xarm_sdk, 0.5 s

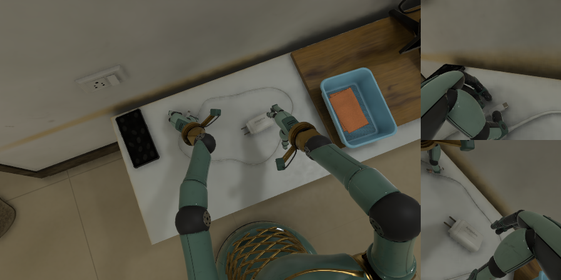R 439 -136 98, 0 0 -100, 100 0 0, 81, tips 13 -10 103, 18 89 104, 3 90 105. L 595 80 1, 36 -30 -88, -63 -78 1, 11, tips 15 -23 91, 15 -57 92, 5 -37 63. Camera 306 102 917, 20 -7 -98, -36 -93 -1
right.set_servo_cartesian([439.3, -136.3, 98.1, -179.9, 0.0, 90.0])
right.set_gripper_position(850)
right.move_thumb(12.6, -10.3, 103.3)
right.move_index(17.8, 89.0, 104.3)
right.move_middle(3.4, 89.6, 105.3)
left.set_servo_cartesian([595.4, 79.8, 1.1, 179.7, -27.9, -39.0])
left.set_gripper_position(117)
left.move_thumb(15.3, -23.0, 90.9)
left.move_index(14.6, -56.5, 91.8)
left.move_middle(5.3, -36.8, 62.7)

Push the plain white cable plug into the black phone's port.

right.set_servo_cartesian([439.8, -136.5, 97.9, -179.8, 0.0, 90.0])
left.set_servo_cartesian([601.6, 85.2, 2.1, 180.1, -27.9, -39.2])
left.set_gripper_position(122)
left.move_thumb(13.2, -22.2, 91.1)
left.move_index(13.8, -56.1, 91.0)
left.move_middle(5.4, -36.8, 62.8)
